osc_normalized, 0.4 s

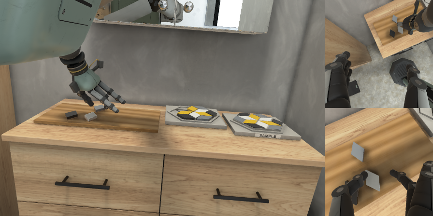R 585 -7 71, 42 -27 -86, -47 -88 5, 52, tips 0 -36 145, 23 100 131, 0 34 147, -23 103 129. L 425 266 333, 41 -13 -90, -51 -85 -11, 126, tips 0 76 145, 23 -74 147, 0 -74 147, -23 -74 147. Base. Camera -208 -209 315, 96 -4 -29, -2 -100 7

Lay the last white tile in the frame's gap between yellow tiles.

[-0.038, 0.133, -0.046, 0.019, 0.000, 0.007, 0.17, 0.000, 0.000, 0.000, 0.000, 0.000, 0.000, 0.000, 0.000, 0.000, 0.000, 0.000, 0.000, 0.000, 0.000, 0.000, 0.000, 0.000, 0.000, -1.00, 0.000, 0.000, 0.000, 0.000, 0.000, 0.000, 0.000, 0.000, 0.000, 0.000, 0.000, 0.000, 0.000, 0.000, 0.000]
